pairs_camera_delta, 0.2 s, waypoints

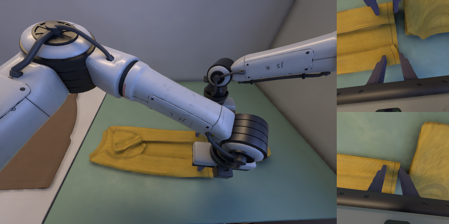R 140 85 521, 0 73 68, 99 7 -7, 38. L 126 181 425, 2 54 84, 100 7 -7, 37. Base. Head 3 45. Camera 1260, 0 -71 -71

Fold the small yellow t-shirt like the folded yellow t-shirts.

R: position x=-1 y=+0 z=+0 rotation rx=+0.0 ry=-0.1 rz=-0.1 | L: position x=-1 y=+0 z=+0 rotation rx=+0.0 ry=+0.0 rz=+0.0 | base forward=+0 left=+0 turn_left=+0.0 | head pan=+0.0 tilt=+0.1
